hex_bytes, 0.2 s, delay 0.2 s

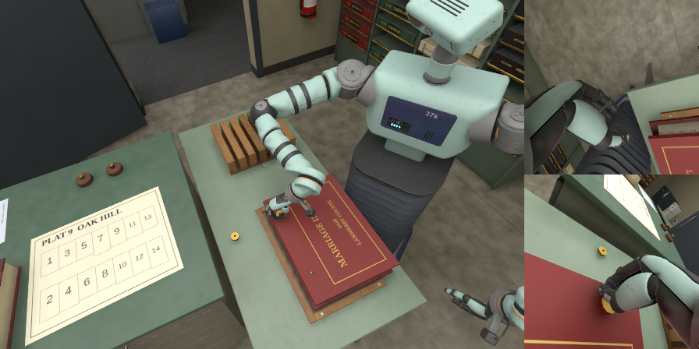R -22 827 471, -1 100 0, -100 -1 4, 0, tips 23 42 99, 18 46 104, 4 53 105. L 384 729 178, -49 61 62, -62 -74 24, 30, tips 12 -18 104, 17 -60 105, 3 -60 105. Base. Camera 1736, -7 78 62, 100 9 0

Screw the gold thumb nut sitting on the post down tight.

8097F5807800800800FFF800800800800800800800800800806800802800800800A22800800800800800800800800800800800800
